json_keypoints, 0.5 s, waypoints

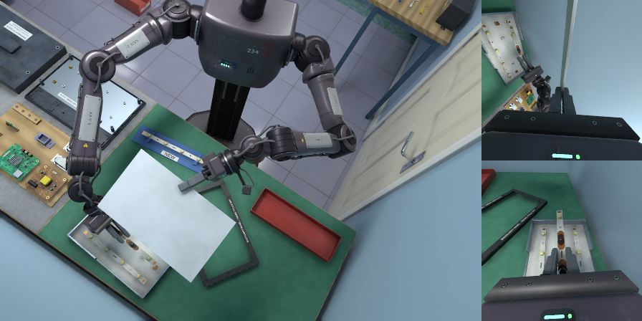R 727 -226 95, 41 68 -61, 90 -43 12, 15. L 616 -65 386, 58 -74 -35, 34 -17 92, 3. Base. Camera 944 -9 1331, -42 7 -90, -19 97 17
{"right": {"points": [677.7, -308.1, 168.1, 711.2, -219.1, 92.9, 742.3, -233.9, 97.1]}, "left": {"points": [547.2, 23.9, 427.8, 620.1, -66.8, 396.5, 612.4, -63.1, 375.7]}, "base": [0.0, 0.0, 0.000]}

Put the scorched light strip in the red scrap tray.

{"right": {"points": [676.6, -311.4, 167.2, 716.7, -225.2, 93.3, 734.6, -233.8, 95.8]}, "left": {"points": [545.9, 20.5, 428.2, 618.5, -70.1, 396.2, 611.7, -66.8, 377.7]}, "base": [6.7, 15.7, 0.016]}
